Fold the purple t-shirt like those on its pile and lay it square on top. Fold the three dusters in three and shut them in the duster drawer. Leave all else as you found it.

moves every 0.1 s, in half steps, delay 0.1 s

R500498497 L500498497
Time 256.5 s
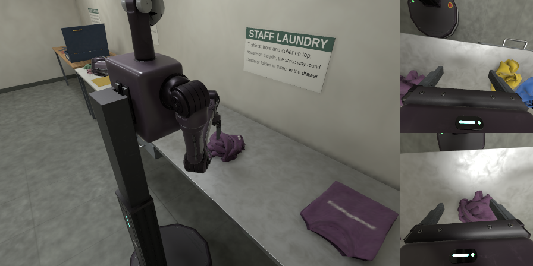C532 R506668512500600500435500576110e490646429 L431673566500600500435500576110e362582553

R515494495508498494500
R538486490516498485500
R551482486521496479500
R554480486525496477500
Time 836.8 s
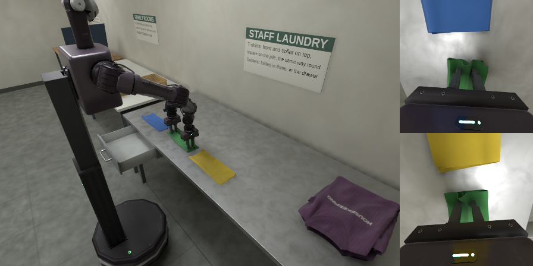C532 R474722555500600500417500444023e468606498 L442722603500600500583500556024e371625605

R500504497500500500497 L496502499500500500496
hold
L498502499500500500497
R500502497
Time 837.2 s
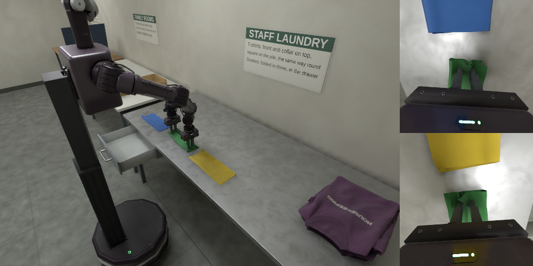C532 R474722555500600500417500444018e468606498 L441722603500600500583500556017e371625605

R500502497500500500496 L497502500500500500496
hold
R498504499500500500496 L496504499500500500497
L496502499
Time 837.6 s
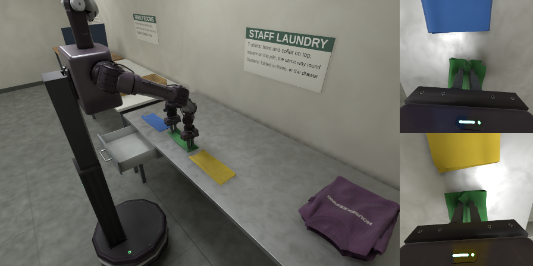C532 R474722555500600500417500444015e468606498 L442722604500600500583500556013e371625605

R500502497500500500497 L496502499500500500497
L496504499500500500497
L496504499500500500497
R498498499 L498498499
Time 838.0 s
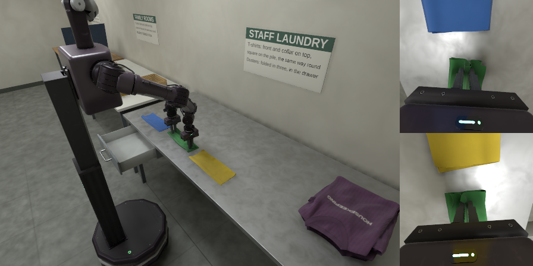C532 R474722556500600500417500444008e468606498 L442722603500600500583500556012e371625605

hold
L497500500500500500497
hold
hold
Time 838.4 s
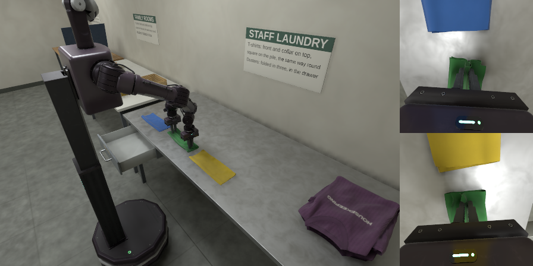C532 R474722556500600500417500444008e468606498 L442721603500600500583500556011e371625605

R500500497500500500497
hold
hold
hold
hold
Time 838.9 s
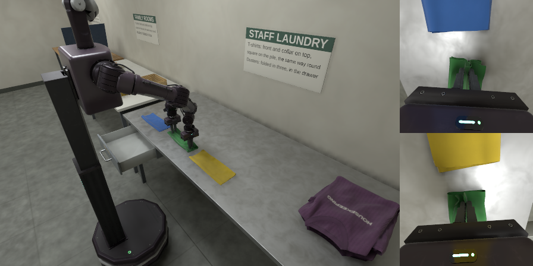C532 R474722556500600500417500444004e468606497 L442721603500600500583500556011e371625605

hold
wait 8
R498494499 L497496500
R498488499 L497490500
R498484499 L496486502
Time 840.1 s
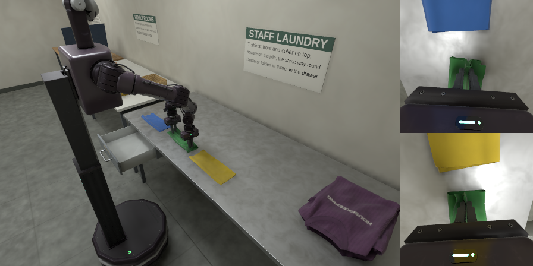C532 R474721556500600500417500444004e469605497 L442721603500600500583500556010e371625606

R498484496 L496484499500500500497
R498484496 L497484497
R498484499 L498484499
R500484500 L497484500
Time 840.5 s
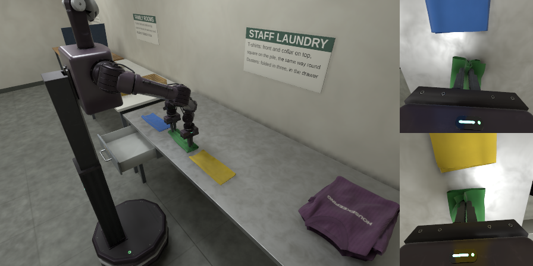C532 R474718555500600500417500444004e470604496 L442718603500600500583500556010e370624607

R498484499 L497486500
hold
L498496499
hold
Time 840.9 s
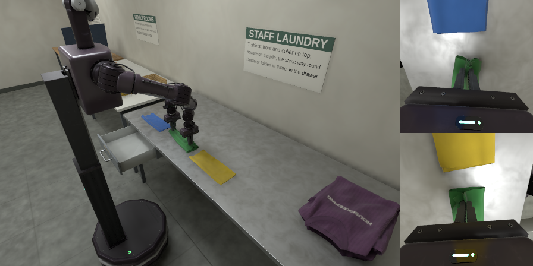C532 R474716556500600500417500444004e471602495 L442716603500600500583500556009e369624607

hold
R498498499
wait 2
R498486499 L497486497
R498472499 L497472497
R498466499 L496468499
R497466497 L497468497
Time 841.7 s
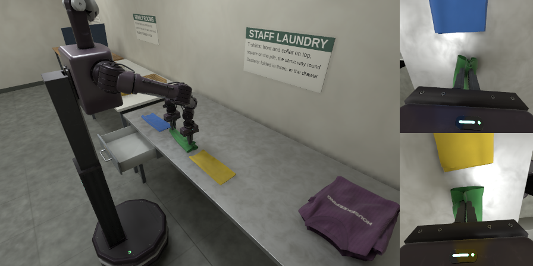C532 R474713556500600500417500444004e472601494 L442713603500600500583500556009e369624608

R498468496 L497470497
R500468497 L497470497
R498468499 L497468497
R498468499 L496468499
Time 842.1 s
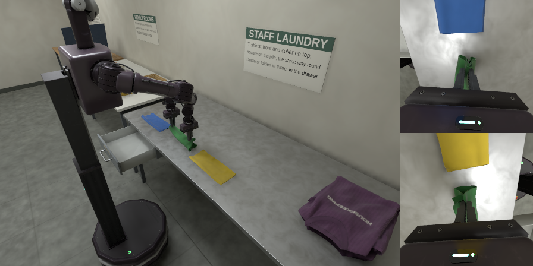C532 R474706556500600500417500444004e474598492 L441707603500600500583500556009e368623610

R498468499 L496470499e506486511
R498470499 L497472497e510480513
R497482497 L497482497e509484508
R498492499 L498492499
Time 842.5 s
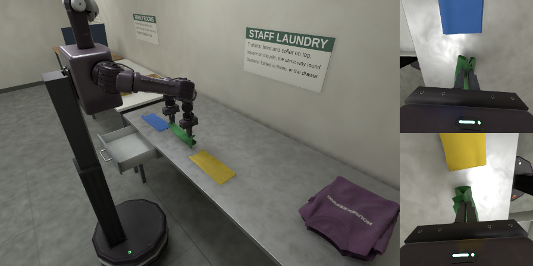C532 R474699556500600500417500444004e475594490 L441700603500600500583500556009e368620612

hold
hold
hold
hold
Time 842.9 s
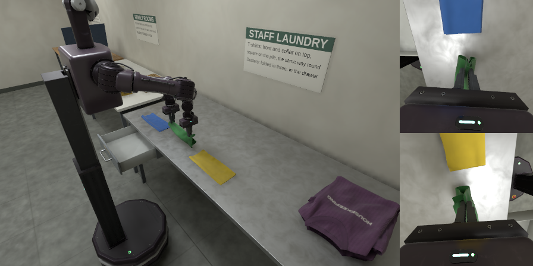C532 R474698556500600500417499444004e476594490 L441699603500600500583500556009e369619612

hold
hold
R483494486 L481492486e491496511
R465488473500498500500 L463484473501498498500e479492519
R459484468501496498500 L455480466e476484524
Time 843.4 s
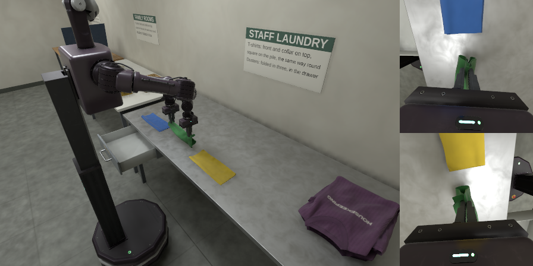C532 R473698555500600500417499444004e476594489 L440699602500600500583500556009e368619613

R459482468501496498500 L454482468502498501500e483478525
R461486469 L455482469500496503500e488478524
R462488470500498500500e505492485 L458484469499496502500e486478522
R456492465 L453492465e483478523
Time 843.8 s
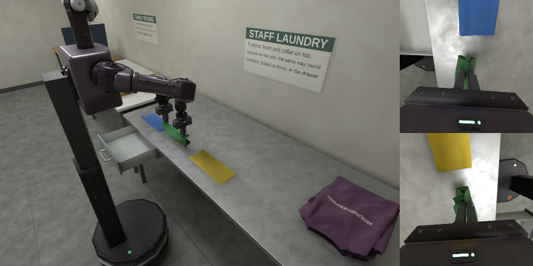C532 R464695548500600501419501442004e478593483 L430695595500600501581499558009e362615619

R452496461500498500500 L448498463e485476521
R447502457 L445498460e486474519
R446502459 L444498457e490474518
R446500459 L446500459e494474516
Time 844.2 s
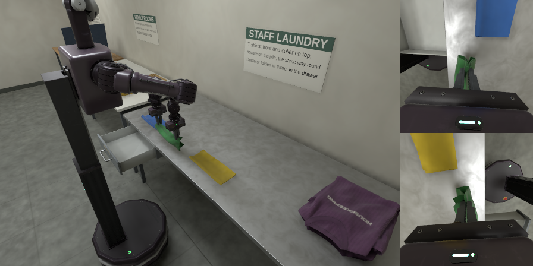C532 R454694541500600501419501441004e478593478 L420694587500600500581500559009e358610624

R447500460 L446502461e498474514
R449502458 L446502461e502474513
R449502458 L445500460500498500500e506474511
R447500460 L447500460e506480508
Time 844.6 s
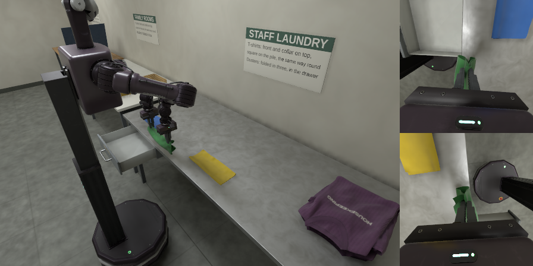C532 R442695532500600501419501441004e478595474 L408695579500600500581500559009e357604627

R447500460497498500500 L447500460e499496502
R447500460 L445500460e493506499
R447500460 L445502460
R446502459 L447502460
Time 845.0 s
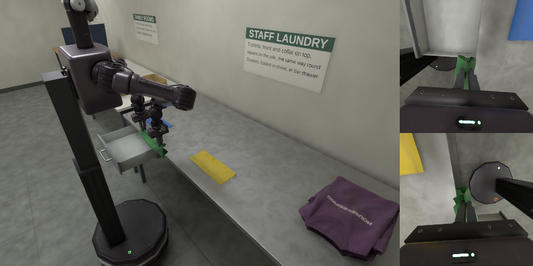C532 R431695524500600500420500440004e477597473 L396695570500600501580499560009e357603628

R449502458 L446500459
R449500458500498500500 L446500459
R453500462 L450500463
R468500475 L467500477
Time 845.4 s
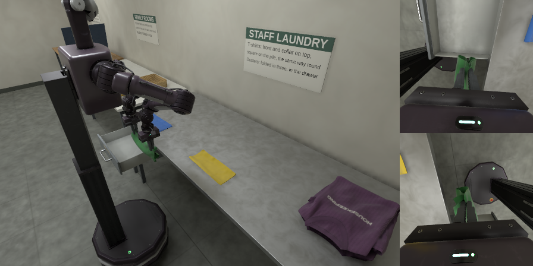C532 R419695515500600500420500440004e475602473 L384695562500600500580499560009e355607627

hold
hold
hold
B500502500
